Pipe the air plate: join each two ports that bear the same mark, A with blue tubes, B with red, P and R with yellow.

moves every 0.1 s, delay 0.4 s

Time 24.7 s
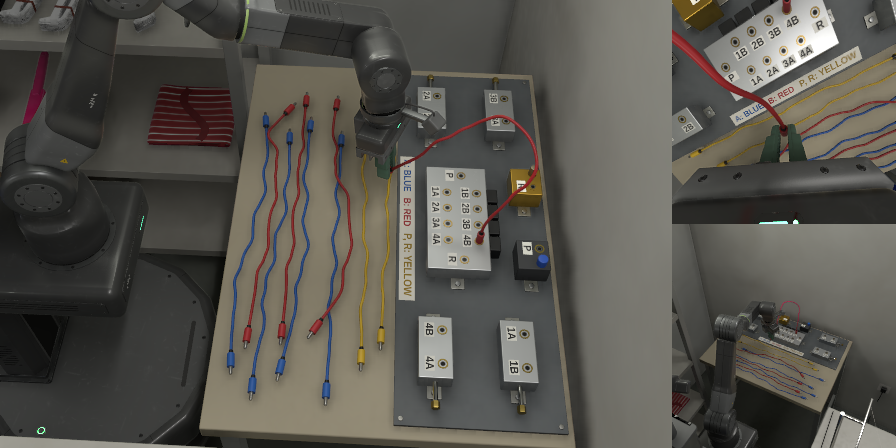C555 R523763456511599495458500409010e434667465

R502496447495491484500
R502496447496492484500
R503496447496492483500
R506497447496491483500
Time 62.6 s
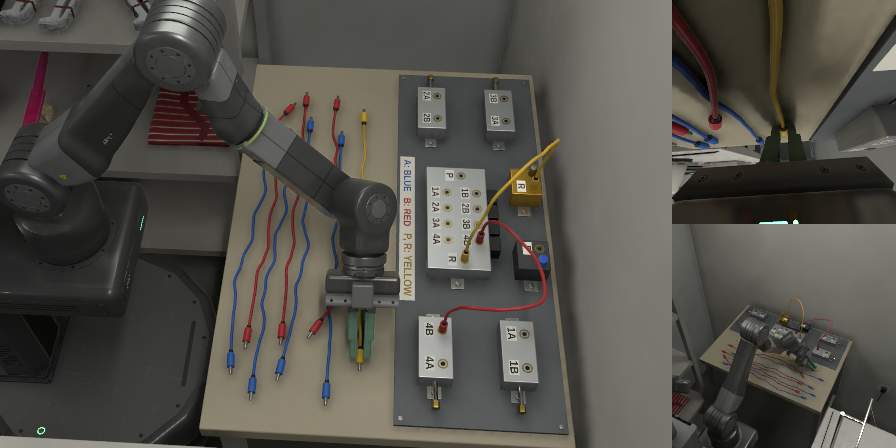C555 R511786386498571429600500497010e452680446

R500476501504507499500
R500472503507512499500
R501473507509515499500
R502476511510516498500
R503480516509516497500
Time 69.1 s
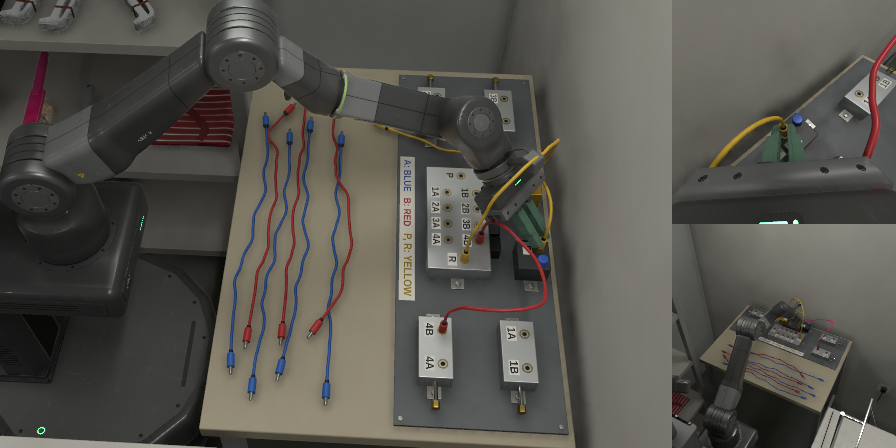C555 R584772430554570453435499424009e468698463

R498520501
R498522501504500504500
R498523501
R498523501503500505500
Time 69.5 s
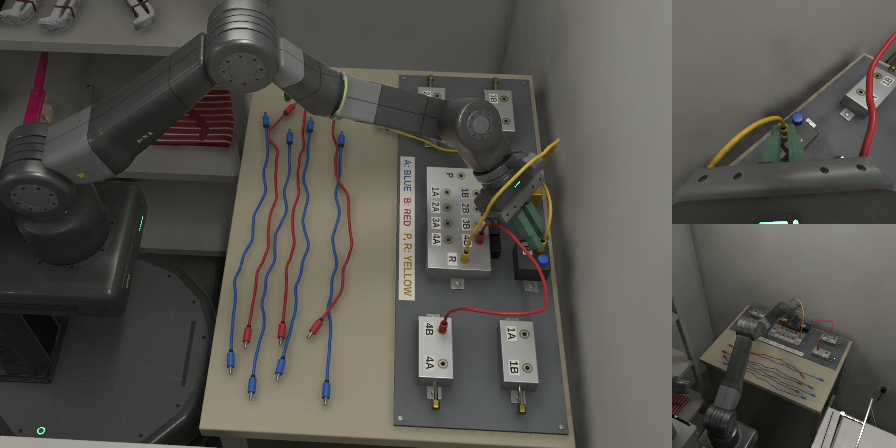C555 R584774430554570454435500424009e469699463

hold
hold
R499511500502500503500
R499500500500500501500
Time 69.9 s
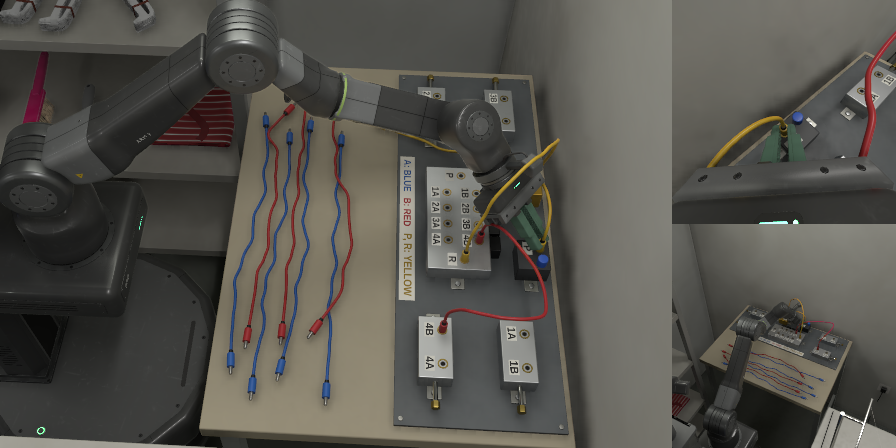C555 R584774430554570454435500424009e469699463

R499498500
hold
hold
hold
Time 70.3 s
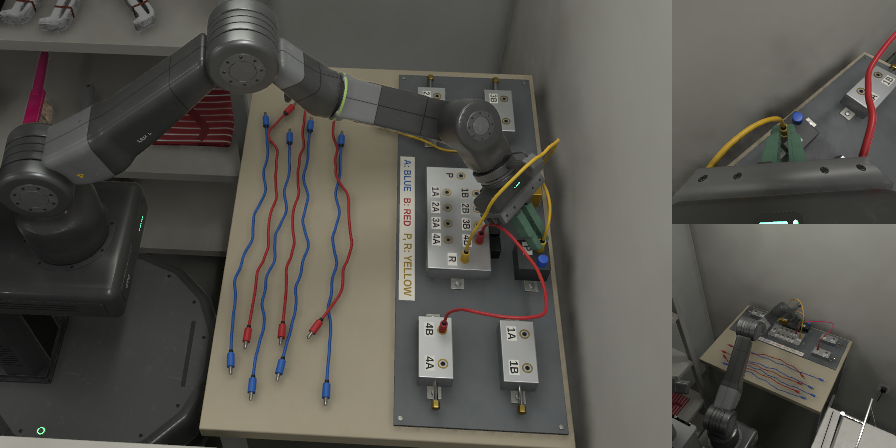C555 R584774430554570454435500424009e469699463

R499499501
R499501500500500499511
hold
hold
hold
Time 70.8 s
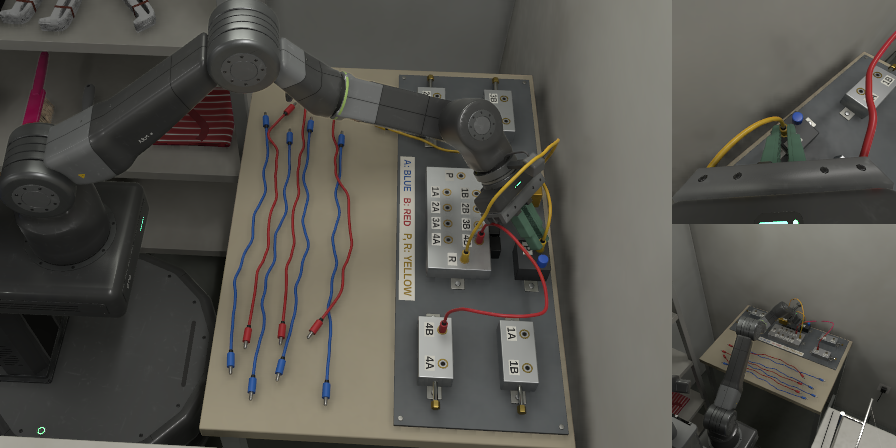C555 R584774430553571454435499424009e469698463

R499498500
R496492503
R491485507501500501500
R483476514503500504500
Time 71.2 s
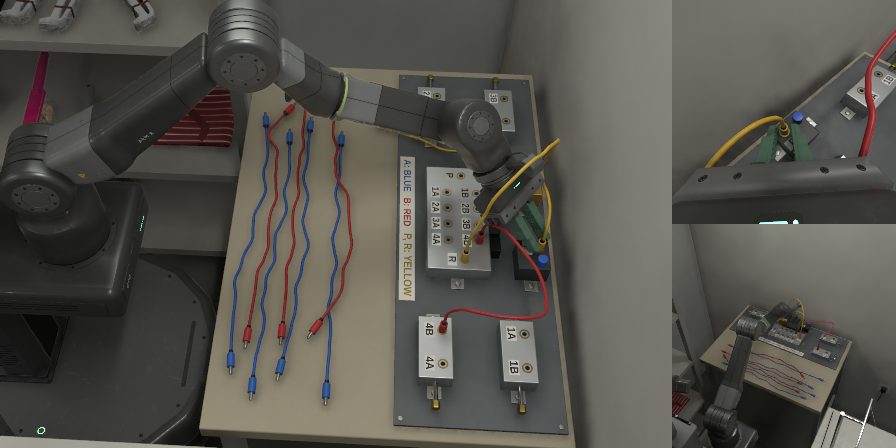C555 R584775431554570454435500424020e469698463

R475472521506500508500
R466479529508499510500
R460489534509499511500
R457494536509499511500
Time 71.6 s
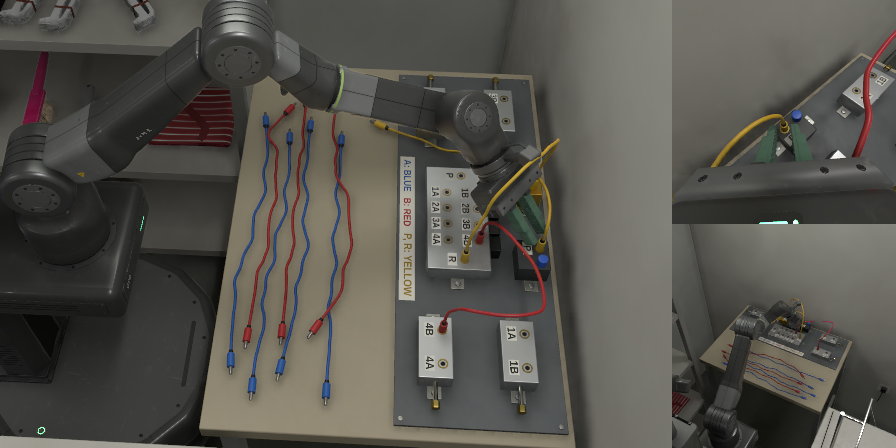C555 R582770433553572454435500424020e467696463

R456495536510500511500
R456495537510500512500
R457496537510499512500
R459497536510499513500
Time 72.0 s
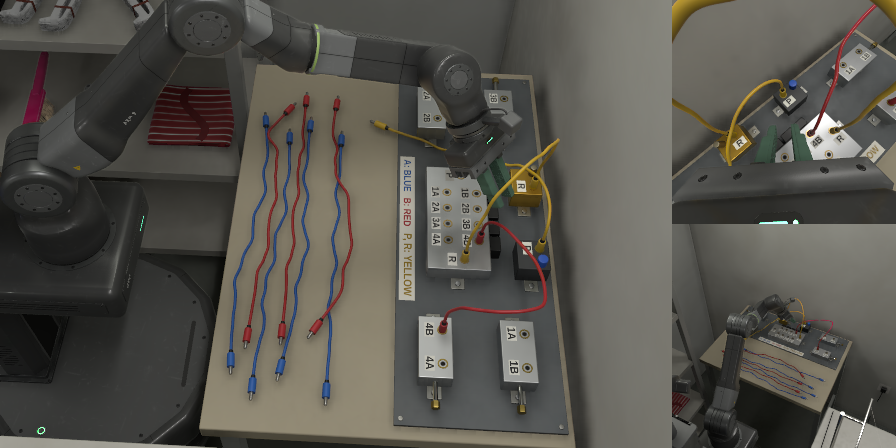C555 R567762446542584464436499423020e457685467

R461498535511499514500
R467500532512498515500
R473502529512498515500
R478505527512498515500
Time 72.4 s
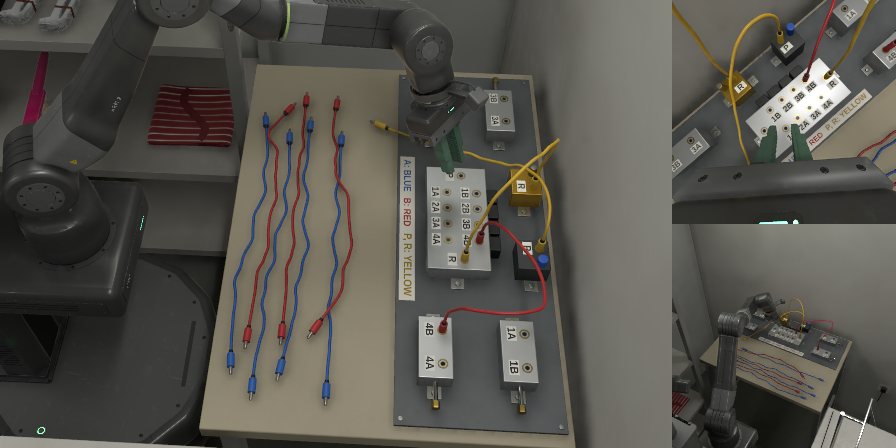C555 R548760462527594478437500422020e446676471

R481507526511497515500
R484508524511497515500
R487510523511498516500
R489511523511498516500
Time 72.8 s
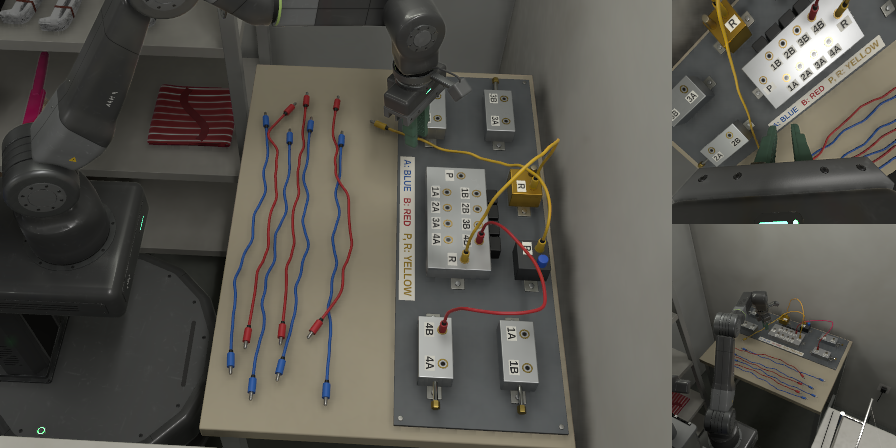C555 R534761476506600495440500420020e443673473

R491512523511497515500
R493513523511497515500
R495515522511497515500
R502519519510497515500
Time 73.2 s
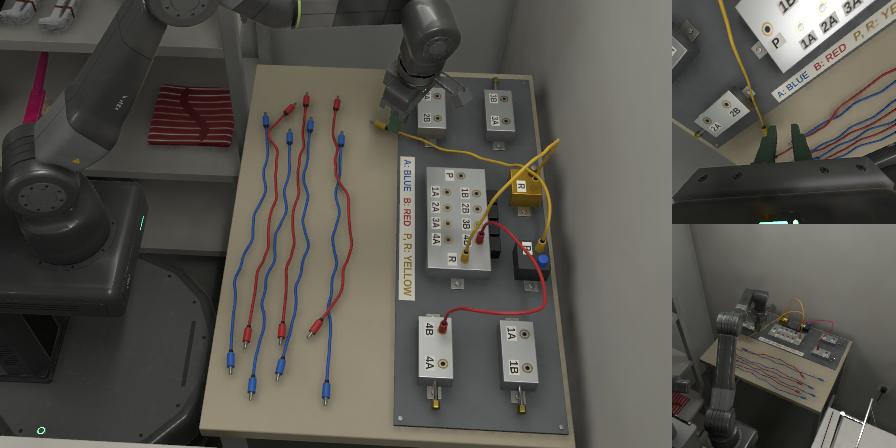C555 R528765487483598511443499418020e448678474

R509520514508498513500
R512518507505499508500
R510511502503500503500
R505505499
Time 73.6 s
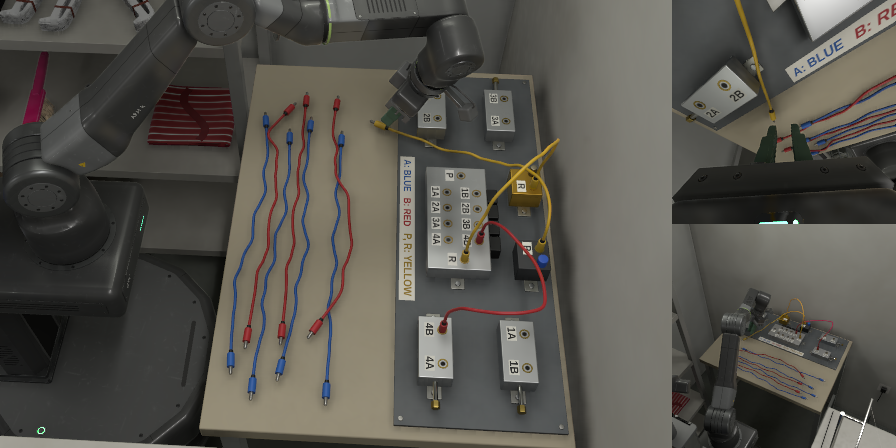C555 R526771497460588525447500415020e459688476

R501501499500500500500
hold
hold
hold
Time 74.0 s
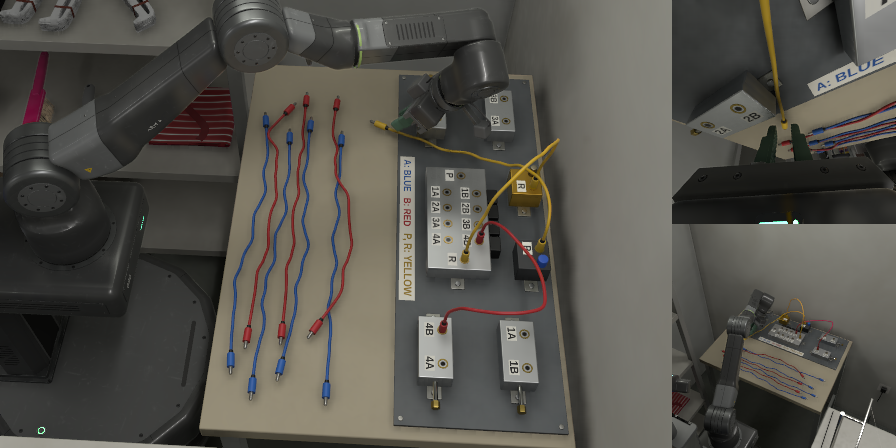C555 R530778500451582530449500414020e469703477

hold
hold
R499499499
R499499498
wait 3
R489504505500501500500
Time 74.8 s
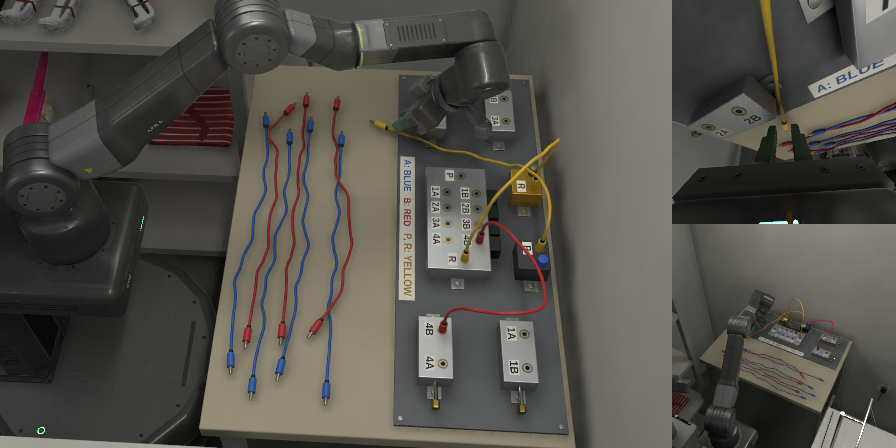C555 R531778500451582529449500414020e470703477

R480509510500502500500
R480512511
R485514508
R491513504
R496508501
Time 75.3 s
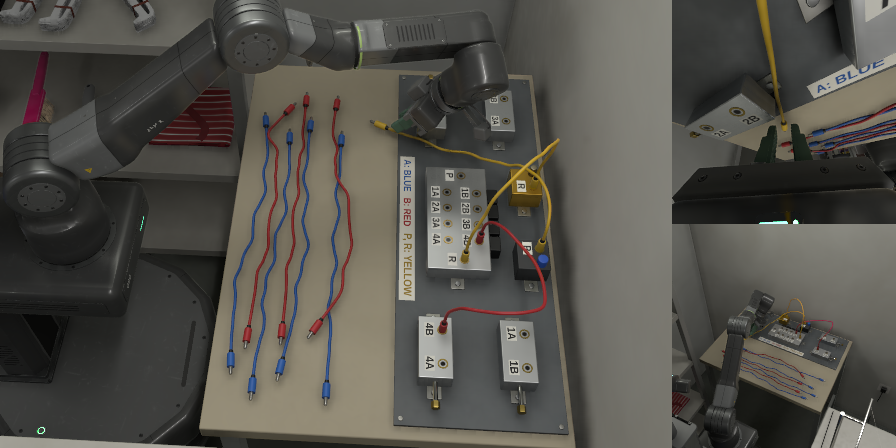C555 R529779501451582530448500415020e469702477

R498504500
hold
hold
R499500500500500500480
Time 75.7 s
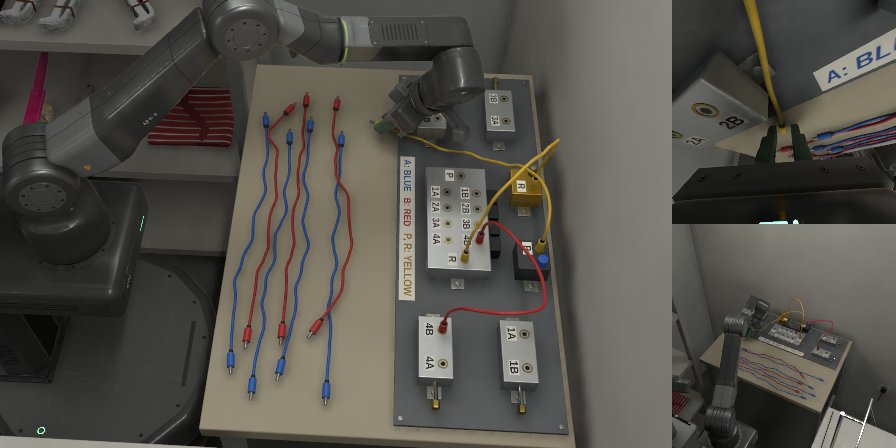C555 R522785504451582530447500415020e466698479

hold
hold
hold
hold
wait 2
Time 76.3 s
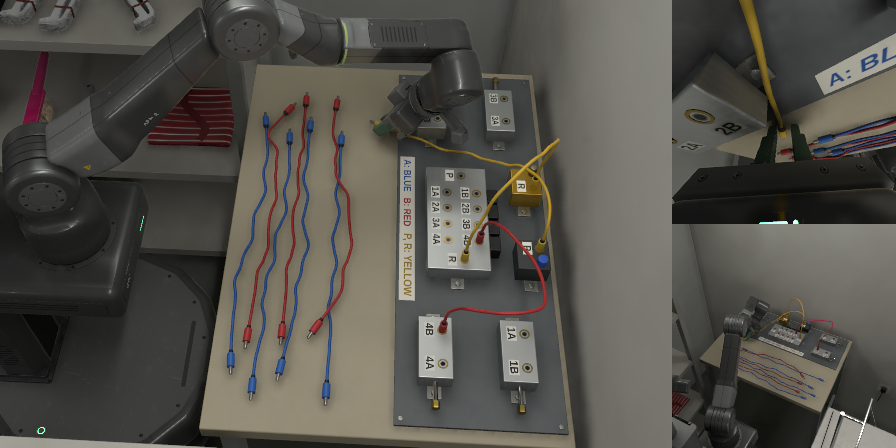C555 R522786505451582530447500415020e466699479

hold
R498492499500500499500
R498484499498500497500
R499477499495499492500
R500475498492498487500
R501476496491498484500
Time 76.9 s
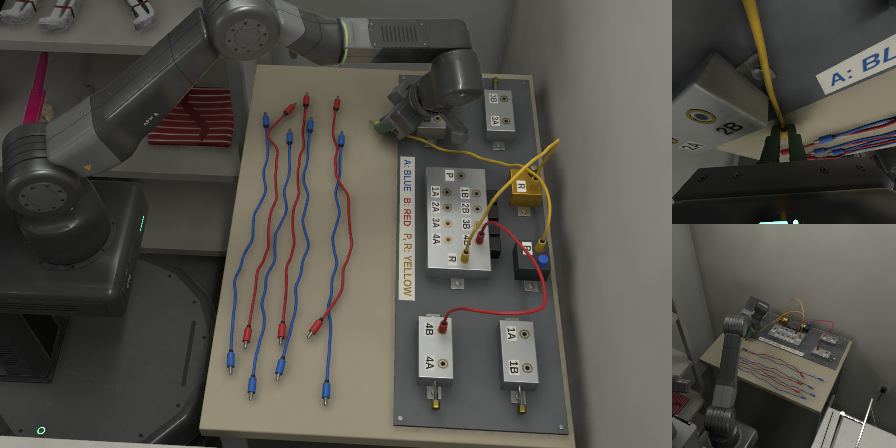C555 R522786505451582530447500415011e466699479

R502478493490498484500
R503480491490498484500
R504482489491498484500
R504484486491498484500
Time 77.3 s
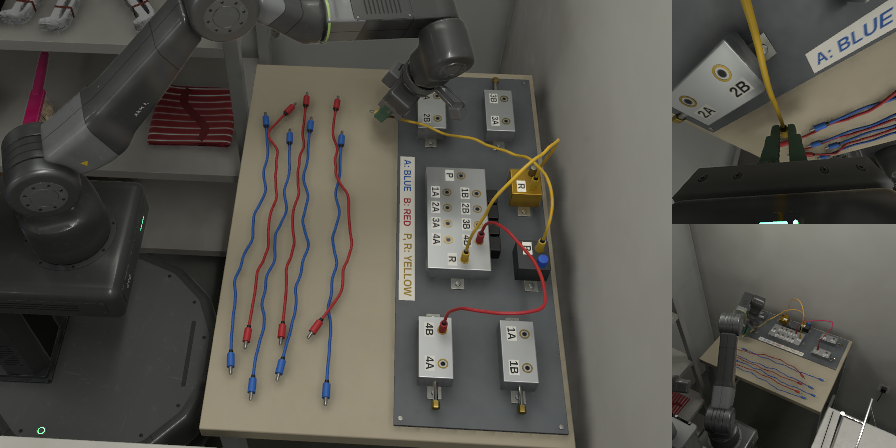C555 R522776504463590522449500414011e459690480

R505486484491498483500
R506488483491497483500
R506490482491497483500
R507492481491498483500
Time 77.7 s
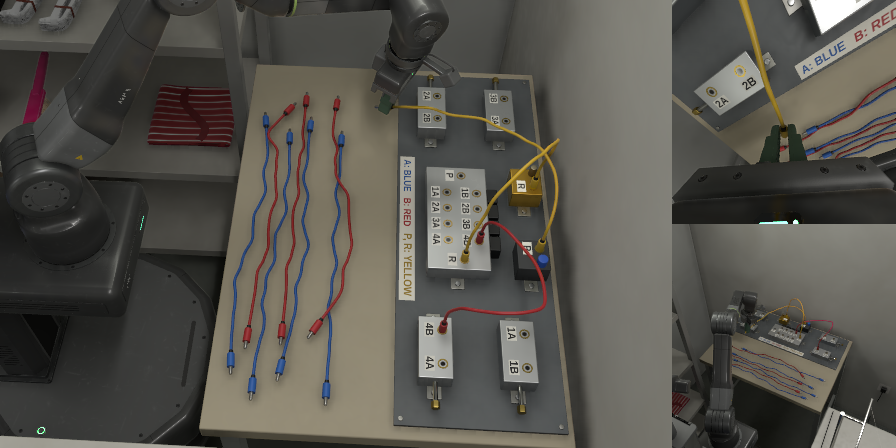C555 R524768500486599508451500413011e448679481

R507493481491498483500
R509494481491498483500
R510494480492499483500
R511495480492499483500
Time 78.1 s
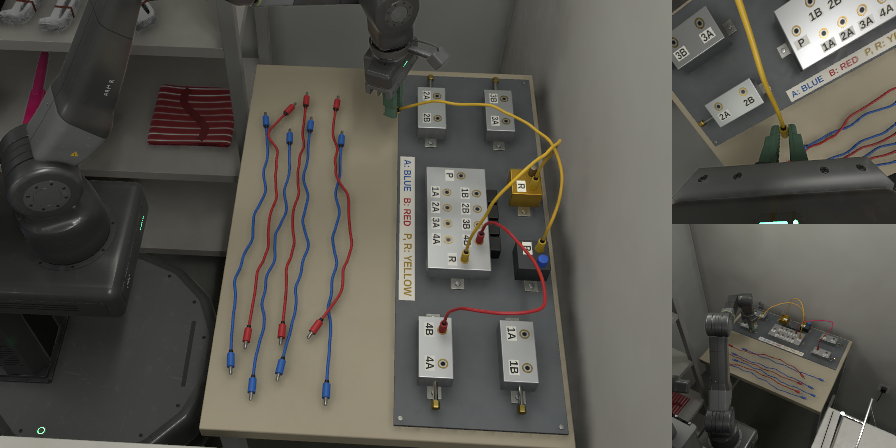C555 R527764492512599494455500411012e437671479

R513496481492498483500
R517496482492498483500
R520497482492498482500
R526500482492498482500
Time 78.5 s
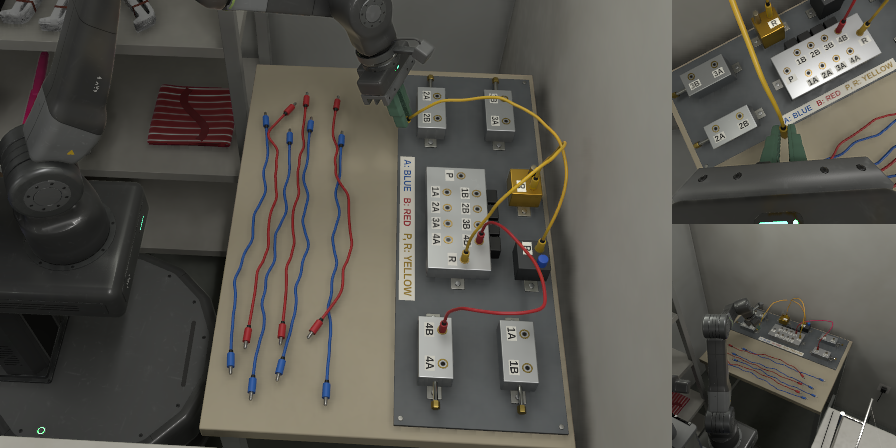C555 R532761484537591482457500410010e430667477

R531503483492498483500
R533512484493499484500
R531520486495499486500
R522520491497499492500
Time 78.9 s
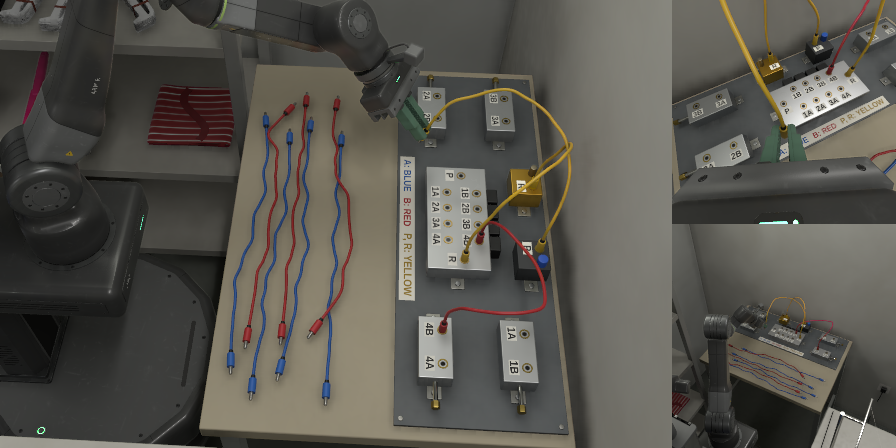C555 R540761476560576473459500409010e430666475

R511515494
R504506497
R501501498500500499500
hold
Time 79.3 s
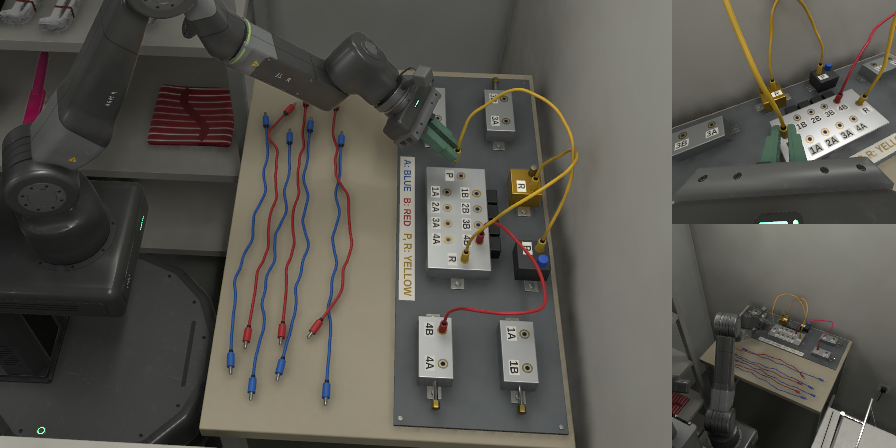C555 R554767470574559468461500408010e442673472

R499499499
hold
hold
R499503499
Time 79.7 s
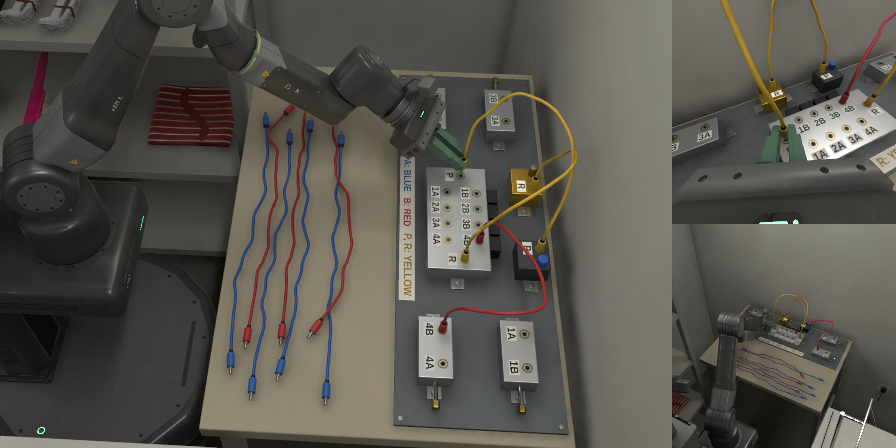C555 R556770469575557468461500408010e446676471

R500506499
R500506499
R499505500
R499505500
R499506499
hold
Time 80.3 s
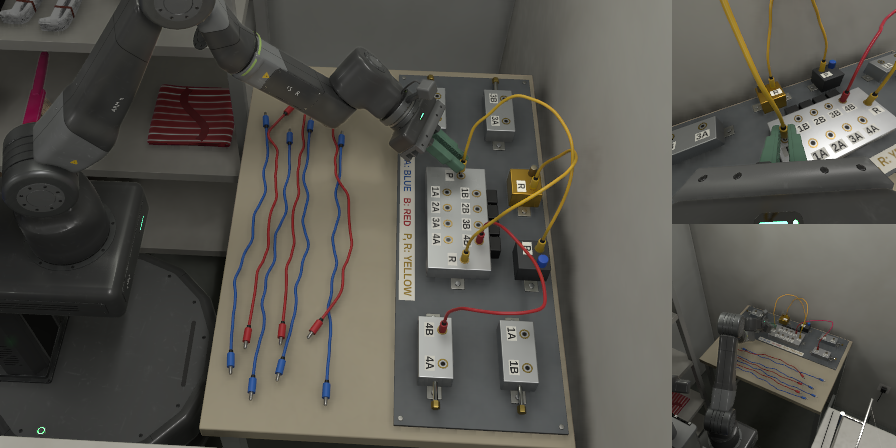C555 R556772469575557468461500408010e447677471

hold
hold
R499508500501500502500
R499514500501500503500
